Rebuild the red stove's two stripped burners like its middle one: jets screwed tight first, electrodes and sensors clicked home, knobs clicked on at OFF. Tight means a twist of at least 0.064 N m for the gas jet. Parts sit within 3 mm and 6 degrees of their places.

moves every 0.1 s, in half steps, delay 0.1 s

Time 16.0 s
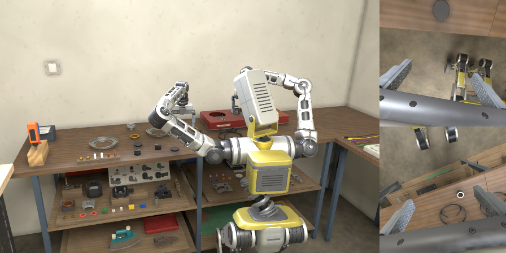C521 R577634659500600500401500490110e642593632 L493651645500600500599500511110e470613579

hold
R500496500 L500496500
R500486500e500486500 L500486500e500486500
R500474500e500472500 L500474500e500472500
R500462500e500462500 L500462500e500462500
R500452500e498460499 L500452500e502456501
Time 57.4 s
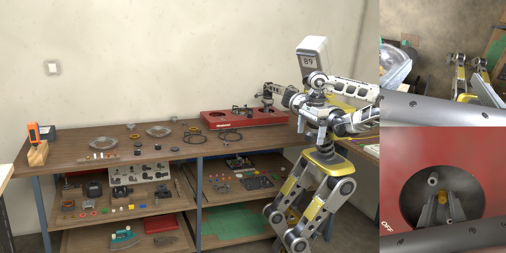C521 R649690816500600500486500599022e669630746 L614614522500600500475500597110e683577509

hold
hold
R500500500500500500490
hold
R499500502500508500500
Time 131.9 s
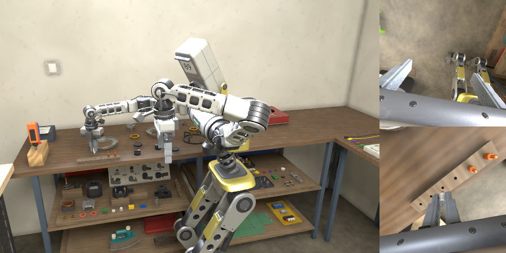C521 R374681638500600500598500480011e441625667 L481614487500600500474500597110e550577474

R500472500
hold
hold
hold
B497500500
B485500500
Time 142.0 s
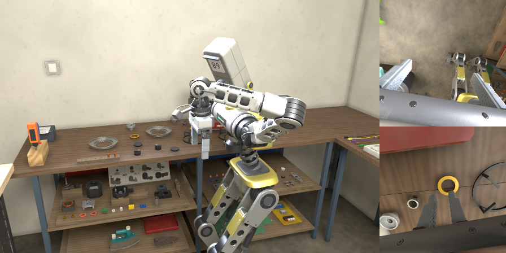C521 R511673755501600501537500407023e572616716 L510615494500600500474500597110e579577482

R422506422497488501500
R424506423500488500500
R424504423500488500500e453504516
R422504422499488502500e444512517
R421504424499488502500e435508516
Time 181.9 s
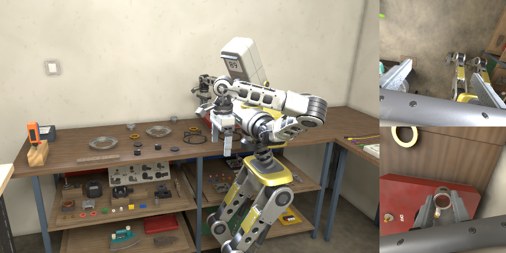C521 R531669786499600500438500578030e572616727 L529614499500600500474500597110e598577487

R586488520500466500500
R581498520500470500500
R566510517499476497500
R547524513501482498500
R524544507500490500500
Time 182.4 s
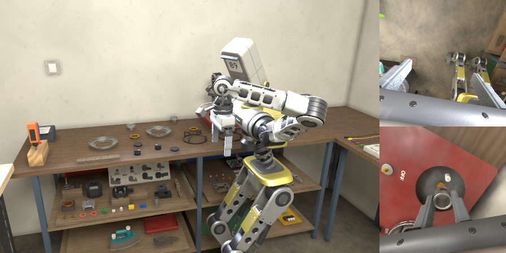C521 R552668791500600500419500559030e581616725 L529614499500600500474500597110e597577487

R511560502500496500500
R502560501
R500546500
R500524500
Re501512498
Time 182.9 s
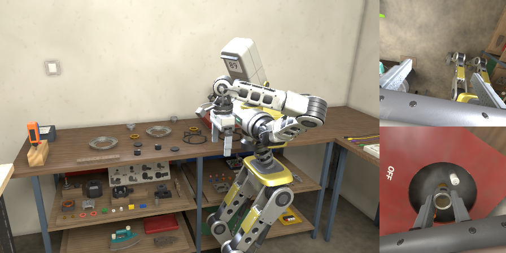C521 R554682791500600500417500556030e582621724 L529614499500600500474500597110e598577487

hold
hold
R500512500
R500524500
R499524502
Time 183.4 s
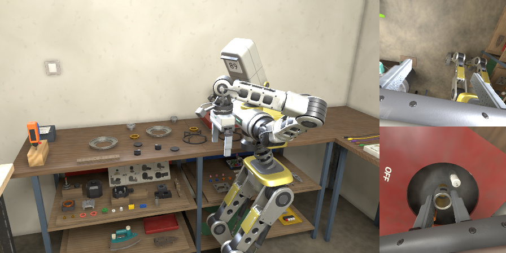C521 R555684791500600500417500556030e582623724 L529614499500600500474500597110e597577487

R498514499
R501506498
hold
R503502502
R502502504
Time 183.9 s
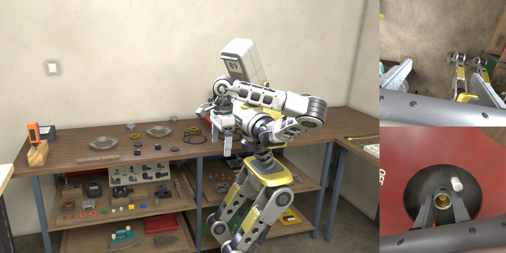C521 R555687791500600500417500556030e582625724 L529614499500600500474500597110e597577487

R498502503
hold
R498502499
R500504500
hold
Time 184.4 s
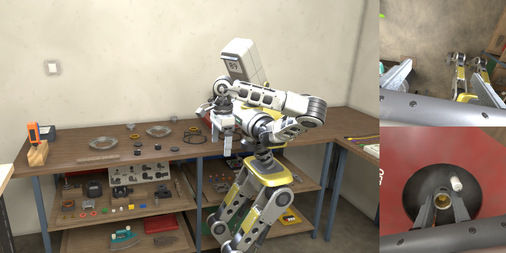C521 R555687791500600500417500556030e581625725 L529614499500600500474500597110e597577487

hold
hold
R500508500
R500516500
R500512500
hold
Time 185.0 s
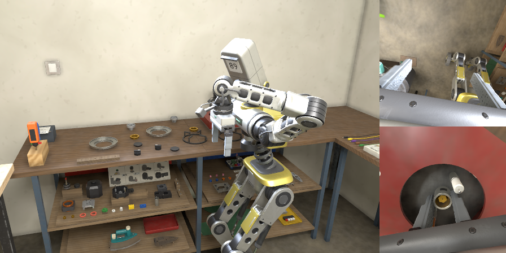C521 R555689791500600500417500556030e581626725 L529614499500600500474500597110e597577487

hold
R500500500500500500512
hold
hold
hold
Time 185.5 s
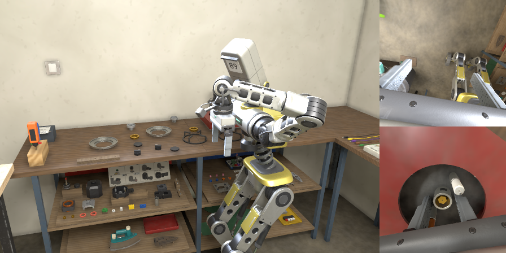C521 R555690791500600500417500556042e581626725 L529614499500600500474500597110e597577487

R500486500
R500460500
R498434496
R492420490
R480428479498504499486
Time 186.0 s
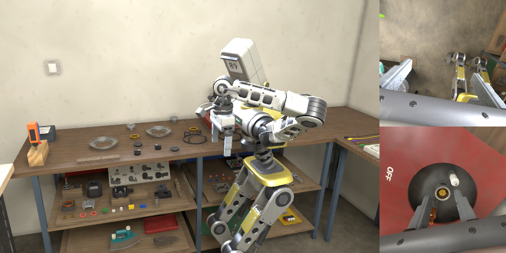C521 R554679791500600500417500556042e582622724 L529614499500600500474500597110e597577487

R463452462498508499500e517482493
R447478444500510500500e526494491
R434496430500514500500e523500491
R425506422500516500500
R424512421499516502500
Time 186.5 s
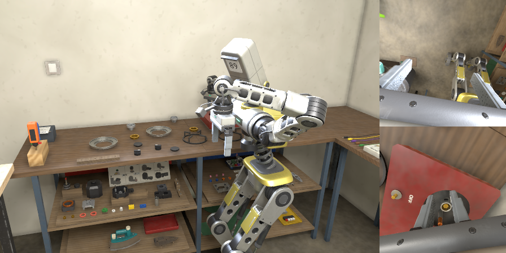C521 R541671777501600500423500563028e587617722 L529614499500600500474500597110e597577487

R425512419499516502500
R425510419499514502500e489504505
R424510421500514500500e479510510
R424510421500516500500
R424510421497516501514
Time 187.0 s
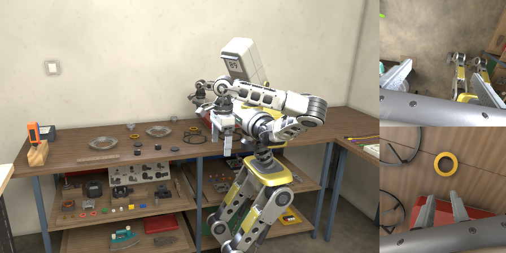C521 R520674755500600501432500574028e586618723 L529614499500600500474500597110e598577487

R426512420497516501500
R425510419500516500500e449504514
R424510421500516500500e439508514
R425510422499516502500e433508512
R425510422499516502500e430506510
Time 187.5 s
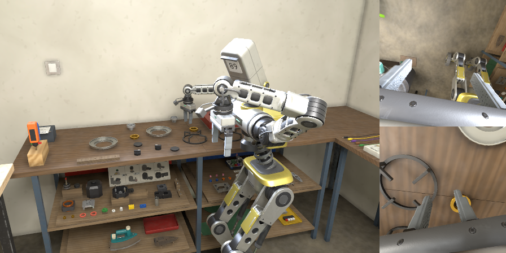C521 R499676733500600500444500583042e573618727 L529614499500600500474500597110e597577487

R424510421500516500500
R424510421500516500500
R425510422499514502486
R425510422499514502500
R425510422500516500500
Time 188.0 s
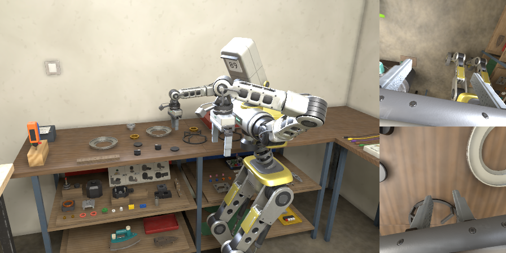C521 R479679712500600500456500590028e551619728 L529614499500600500474500597110e598577487

R425510419500516500500
R425510419500516500500
R425510422500516500500
R425510422499514502500
R425510422501514503500
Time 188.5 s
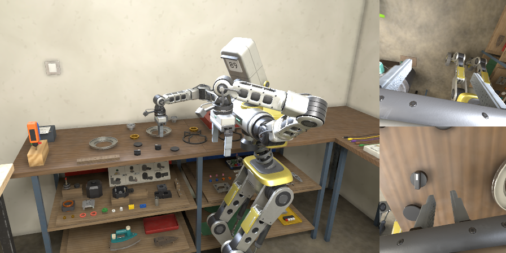C521 R458682690501600500470500595028e526622721 L529614499500600500474500597110e598577487

R424508421502516501500e419506442
R424508421500516500500e420504433
R425510422499514502500e425500429
R430514425499514502500e431504423
R439510436502512501500e445508428
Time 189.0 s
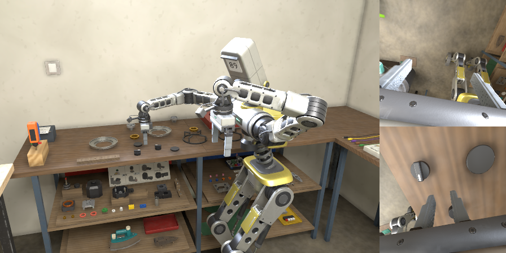C521 R437685669500600500484500599028e503624704 L529615499500600500474500597110e598577487

R455510452502508501500
R472506471499506502500
R489502488
hold
hold
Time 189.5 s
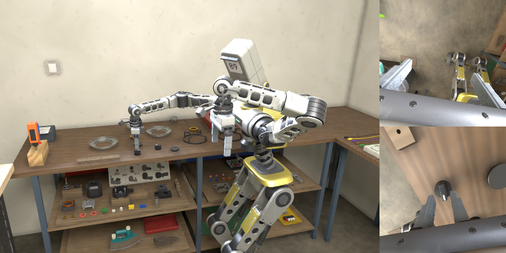C521 R429687659500600500490500600028e494625691 L529614499500600500474500597110e597577487

R500500500
R500508500
R500524500500504500500
R502532501500506500500
R502530501
R499520502
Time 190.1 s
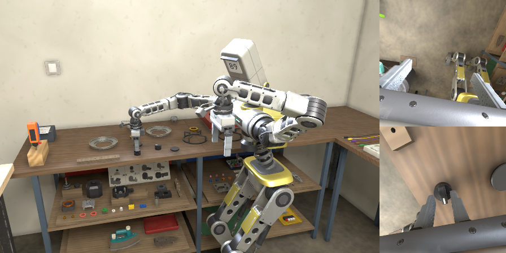C521 R429691659500600499492501600028e494627691 L529614499500600500474500597110e597577487

hold
hold
hold
R502500501500500500472
hold
R500500500
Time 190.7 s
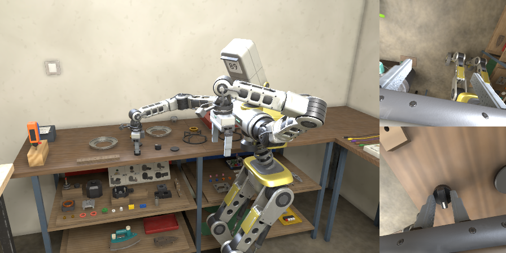C521 R429693660500600499493501600017e494628690 L529614499500600500474500597110e597577487

hold
hold
hold
R500476500
R500452500
R500440500
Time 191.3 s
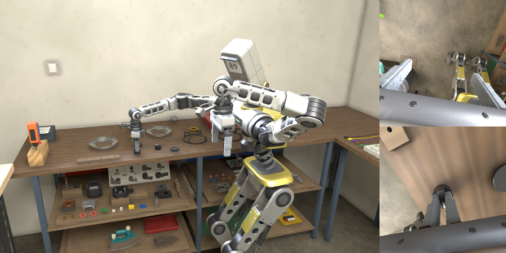C521 R429690660500600500493500600011e494627691 L529614499500600500474500597110e597578487

R501446498
R500466500
R500488500
hold
hold
hold
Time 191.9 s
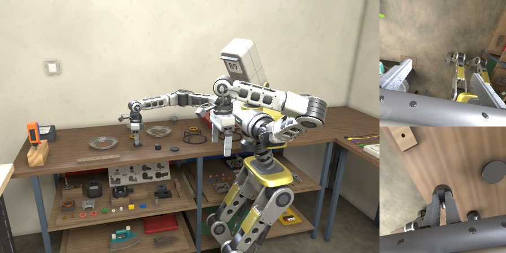C521 R429681660500600499493501600011e494623691 L529614499500600500474500597110e597577487

hold
R500502500
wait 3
B499500500
B493500500
B485500500
B476500500
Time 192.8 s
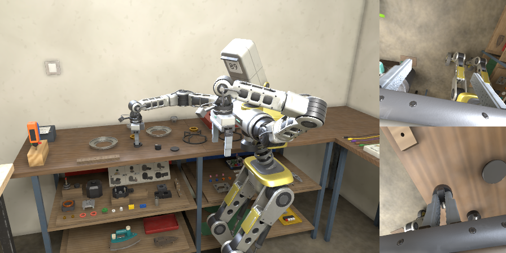C521 R430681660500600500493500600011e495623692 L529615499500600500474500597110e598577487

B468500499
B461500499
B455500499
B449500500
R500500500 B443500500
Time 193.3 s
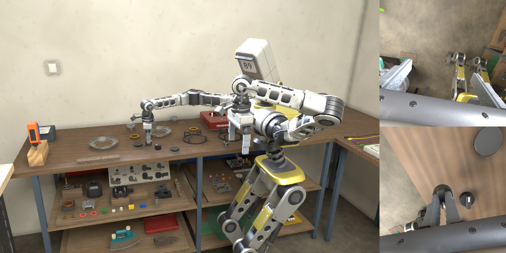C521 R448681665500600500493500600011e513623696 L547615504500600500474500597110e616577492

B439500499
B435500499
B433500499
B431500499
B429500499
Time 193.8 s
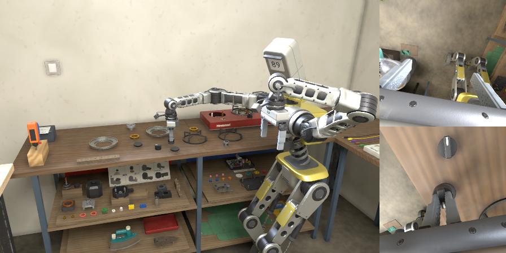C521 R480681674500600500493500600011e546623705 L580614513500600500475500597110e648577500

B429500499
B430500499
B433500499
B435500499
B439500499
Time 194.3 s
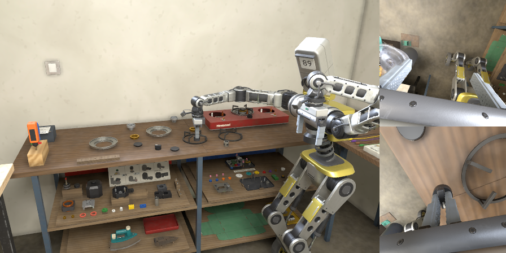C521 R518681684500600499494501600011e583623715 L616614522500600500475500597110e685577510

B443500499
B449500499
B455500500
B461500500
B468500500
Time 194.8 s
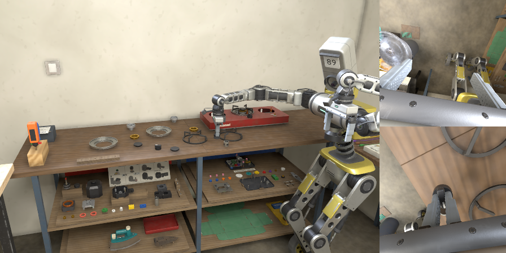C521 R547681691500600499494501600011e612623722 L645614530500600500475500597110e714578517

B476500499
B484500499
B492500500
hold
hold
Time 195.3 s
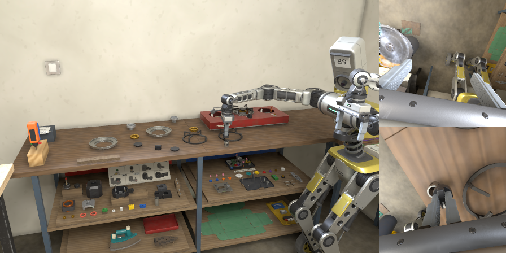C521 R559681695500600499494501600011e624623725 L657614533500600500475500597110e725578520

hold
hold
R503498502500498500500
R516492516500492500500
R533484533500484500500
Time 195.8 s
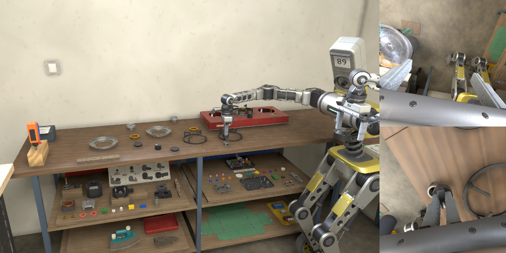C521 R559681694500600500493500600011e624623725 L656614533500600500475500597110e725578520

R550482551500474500500
R562482562500468500500
R568484567498464499500
R570486568498464499500
R567490568501464498500
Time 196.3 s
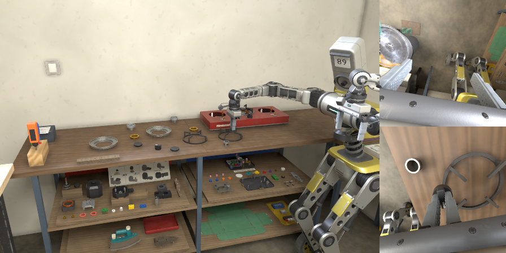C521 R573677708499600499469500595011e637622741 L656614533500600500475500597110e725577520

R567490568501464498500
R568490567500464500500
R570490568498464499500
R570490568499464497500
R567490568501464498500
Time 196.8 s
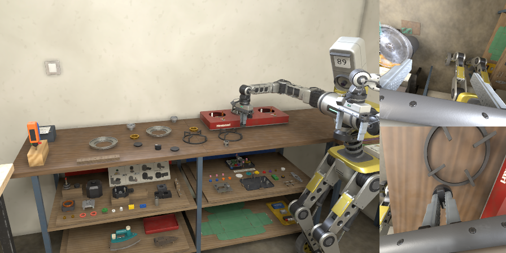C521 R591674727500600499439500579011e658622755 L656614533500600500475500597110e725577520

R567490568500464500500
R569490569500464500500
R570490568500464500500e580504514
R570492568501464498500e576506509
R568494567501464498500e574506505
